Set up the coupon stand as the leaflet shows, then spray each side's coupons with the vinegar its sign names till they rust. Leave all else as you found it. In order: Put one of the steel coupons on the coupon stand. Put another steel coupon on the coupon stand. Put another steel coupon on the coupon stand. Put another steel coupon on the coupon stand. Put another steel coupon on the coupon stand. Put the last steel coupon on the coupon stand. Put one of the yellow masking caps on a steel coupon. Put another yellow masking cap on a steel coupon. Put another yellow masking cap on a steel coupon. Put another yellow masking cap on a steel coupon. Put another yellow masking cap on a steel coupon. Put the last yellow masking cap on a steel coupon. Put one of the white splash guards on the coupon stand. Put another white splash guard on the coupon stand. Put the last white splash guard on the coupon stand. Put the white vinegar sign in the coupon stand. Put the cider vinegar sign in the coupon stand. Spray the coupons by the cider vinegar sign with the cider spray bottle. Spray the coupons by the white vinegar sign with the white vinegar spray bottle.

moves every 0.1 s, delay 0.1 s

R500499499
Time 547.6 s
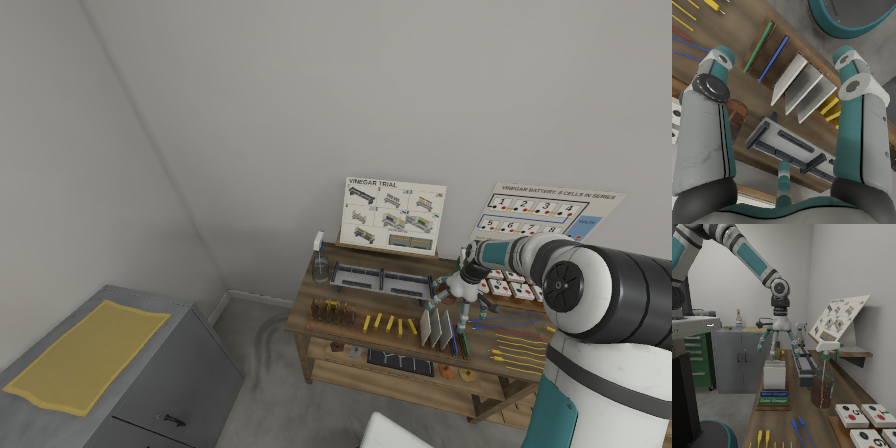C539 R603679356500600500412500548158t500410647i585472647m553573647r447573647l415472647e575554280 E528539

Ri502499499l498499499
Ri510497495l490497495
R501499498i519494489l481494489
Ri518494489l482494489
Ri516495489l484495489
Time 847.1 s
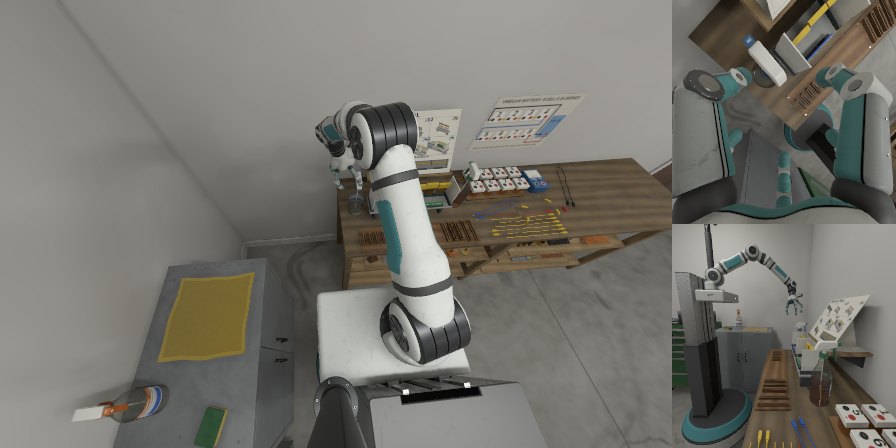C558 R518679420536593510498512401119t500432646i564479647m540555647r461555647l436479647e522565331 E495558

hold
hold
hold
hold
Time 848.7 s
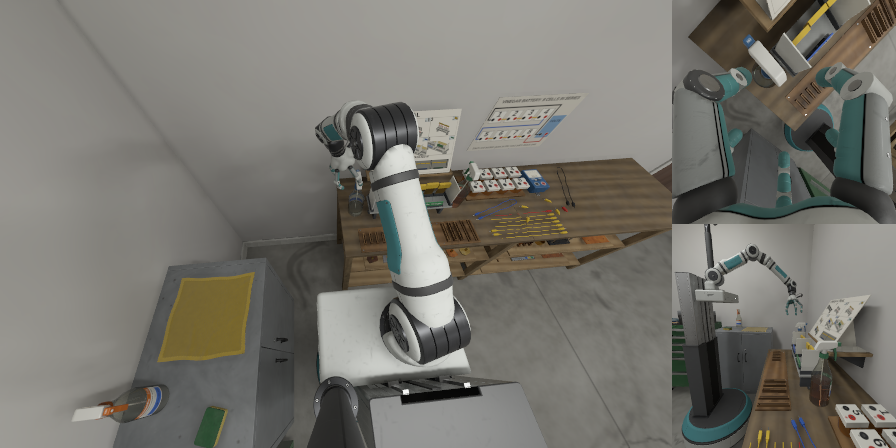C558 R518679420536593510498512401119t500432646i564479647m540555647r461555647l436479647e522565331 E495558

hold
hold
hold
hold
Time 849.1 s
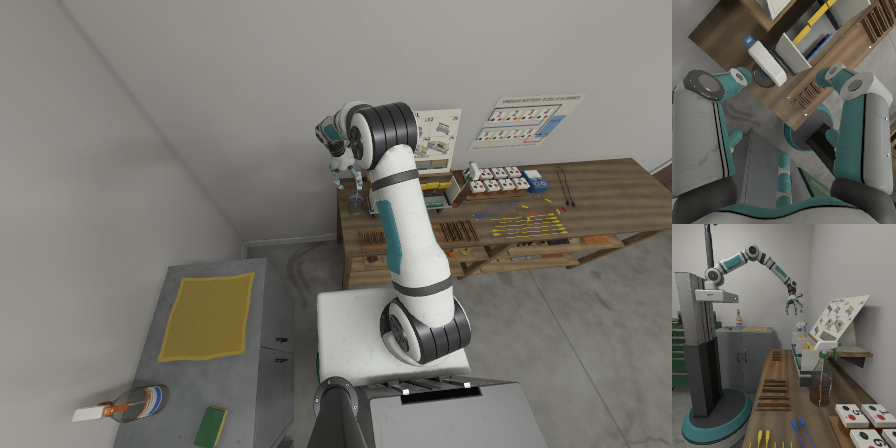C558 R518679420536593510498512401119t500432646i564479647m540555647r461555647l436479647e522565331 E495558

hold
hold
hold
hold
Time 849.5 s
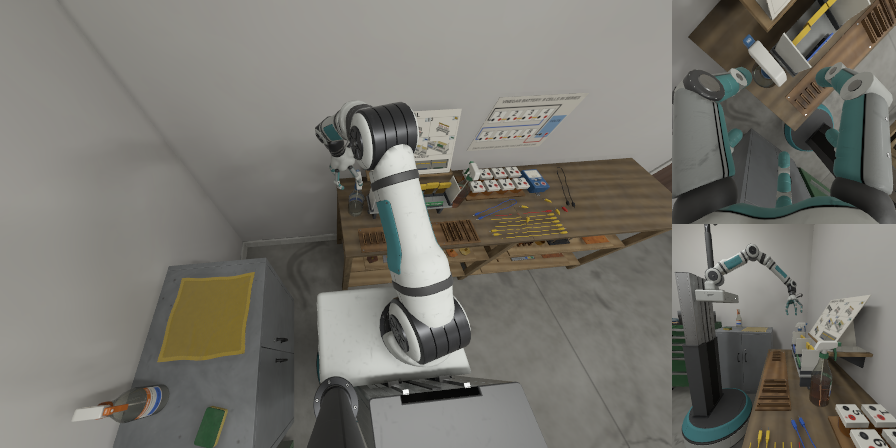C558 R518679420536593510498512401119t500432646i564479647m540555647r461555647l436479647e522565331 E495558

hold
hold
hold
hold
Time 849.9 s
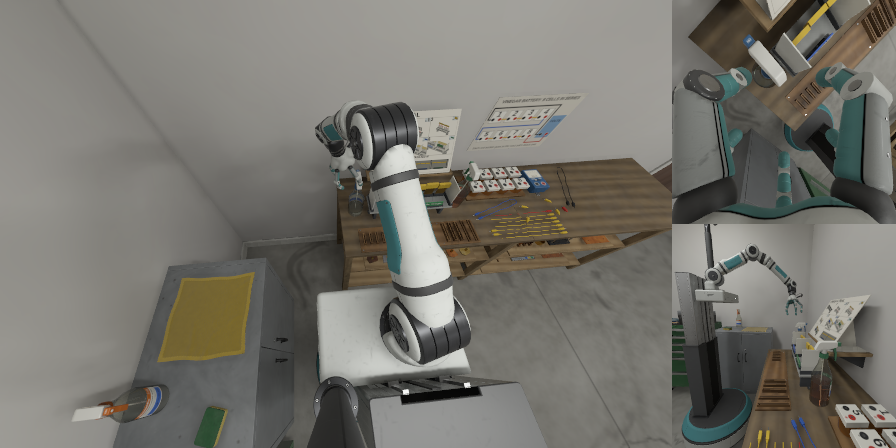C558 R518679420536593510498512401119t500432646i564479647m540555647r461555647l436479647e522565331 E495558

hold
hold
hold
hold
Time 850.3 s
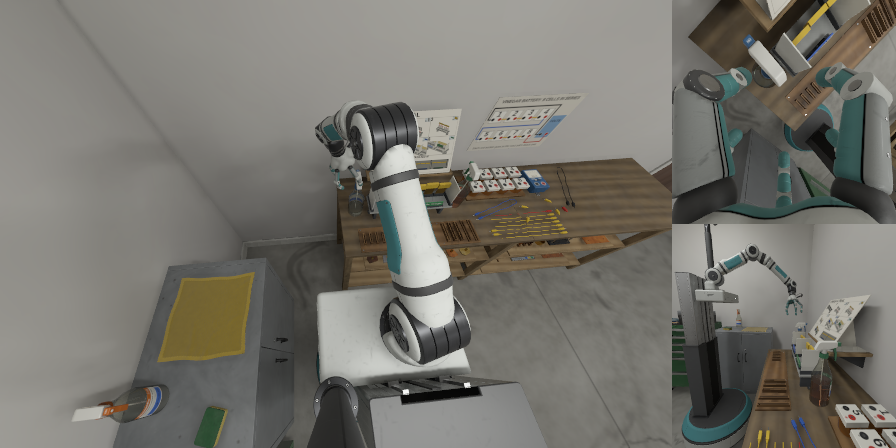C558 R518679420536593510498512401119t500432646i564479647m540555647r461555647l436479647e522565331 E495558

hold
hold
hold
hold
